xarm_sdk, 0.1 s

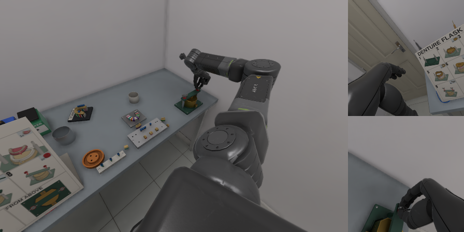R 273 -775 875, 0 -1 -100, -38 -93 1, 4, tips 18 34 123, 23 48 123, 6 57 127, -10 42 56, -22 42 51. L 397 361 1066, 34 0 -94, -94 0 -34, 96, tips 15 12 123, 21 -106 124, 4 -106 125, -13 -107 122, -28 -104 102. Base. Head -60 43. Camera 82 -74 1317, 30 -63 -72, -86 -50 9
right.set_servo_cartesian([272.6, -774.7, 874.6, 179.4, -0.2, -22.2])
right.set_gripper_position(33)
right.move_thumb(17.6, 33.5, 123.0)
right.move_index(22.6, 47.9, 123.3)
right.move_middle(6.5, 56.7, 126.8)
right.move_ring(-10.3, 41.9, 56.3)
right.move_little(-21.5, 41.6, 51.1)
left.set_servo_cartesian([396.7, 361.0, 1065.6, -159.9, 0.1, -89.8])
left.set_gripper_position(850)
left.move_thumb(15.0, 12.0, 123.1)
left.move_index(21.1, -105.6, 124.2)
left.move_middle(4.0, -106.2, 125.3)
left.move_ring(-12.6, -106.9, 121.5)
left.move_little(-28.1, -104.4, 102.2)
base.move(0.0, 0.0, 0.0)
head.move(-59.8, 42.9)

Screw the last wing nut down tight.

right.set_servo_cartesian([272.8, -771.2, 873.5, 180.2, -0.2, -15.7])
right.set_gripper_position(0)
right.move_thumb(14.6, 40.5, 120.0)
right.move_index(22.6, 46.8, 123.3)
right.move_middle(5.4, 43.8, 120.4)
right.move_ring(-10.2, 43.7, 55.4)
right.move_little(-21.1, 41.6, 51.1)
left.set_servo_cartesian([396.5, 361.2, 1065.4, -159.9, 0.1, -89.8])
base.move(0.2, -0.2, 0.0)
